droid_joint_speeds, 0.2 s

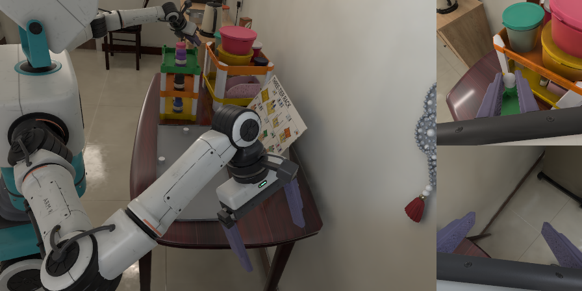R joints 121 85 -91 102 -102 105 -89, 427 -546 1110, 33 -26 -91, -94 -22 -27, 128. L joints 100 49 -94 48 -117 55 40, 729 595 1076, 65 41 -64, 54 -84 1, 23. Torso joints 346. Base. Camera 94 -864 1626, 41 71 -58, 90 -42 12

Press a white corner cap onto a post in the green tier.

[0.00, 0.00, 0.00, 0.00, 0.00, 0.00, 0.00, 0.00, -0.01, 0.04, -0.01, 0.07, -0.02, -0.01, 0.04, 0.91, 0.000, 0.000, 0.000, 0.00]
